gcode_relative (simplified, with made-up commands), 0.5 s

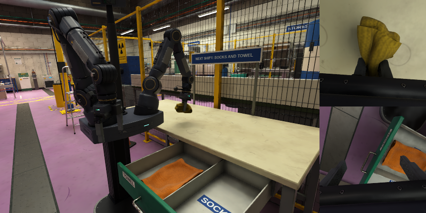R 361 -219 1003, 0 0 -100, -51 86 0, 110. L 108 437 918, -2 -20 -98, -93 37 -5, 19. Base. Camera 964 -445 1249, -77 59 -24, 62 78 -5

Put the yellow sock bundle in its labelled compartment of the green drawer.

T1 G91 G1 X0.1 Y-0.3 Z-0.3
T2 G91 G1 X130.3 Y-56.5 Z2.4 A5.1 B-4.8 C-24.7 S15.7
